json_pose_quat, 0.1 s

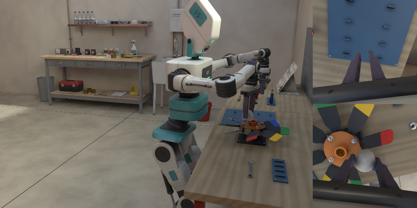R 399 -83 163, -1 -1 -100, -30 -95 1, 55. L 410 400 187, 1 0 -100, -39 92 0, 22. Base. Camera 615 -1723 651, -40 88 -26, 91 42 -1
{"right": {"position": [0.399, -0.083, 0.163], "rotation": [0.006, 0.988, -0.154, -0.005], "gripper": 0.055}, "left": {"position": [0.410, 0.400, 0.187], "rotation": [0.004, -0.200, 0.980, -0.001], "gripper": 0.022}, "base": [0.000, 0.000, 0.000]}

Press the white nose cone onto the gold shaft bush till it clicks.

{"right": {"position": [0.410, -0.039, 0.168], "rotation": [0.003, 0.989, -0.148, -0.002], "gripper": 0.045}}
